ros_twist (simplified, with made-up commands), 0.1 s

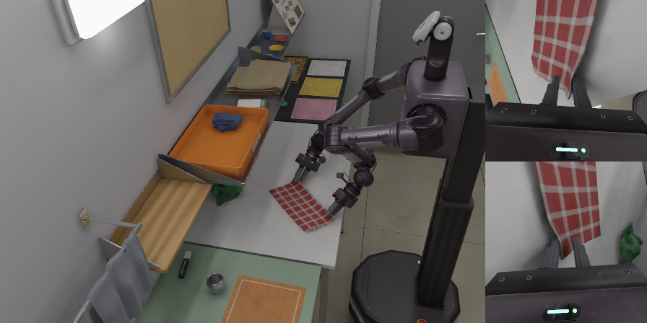R 549 -69 29, 41 54 -74, 63 41 66, 22. L 375 127 29, 58 35 -73, -48 -58 -66, 22. Base. Camera 258 1483 1324, 27 -76 -59, -96 -28 -8

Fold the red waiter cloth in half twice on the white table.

right_twist: {linear: {x: -0.030, y: -0.022, z: 0.022}, angular: {x: -0.06, y: 0.07, z: -0.01}}
right_gripper: {position: 0.022}
left_twist: {linear: {x: -0.022, y: -0.027, z: 0.020}, angular: {x: -0.12, y: 0.15, z: -0.01}}
left_gripper: {position: 0.022}
cmd_vel: {linear: {x: 0.000, y: 0.000}, angular: {z: 0.00}}
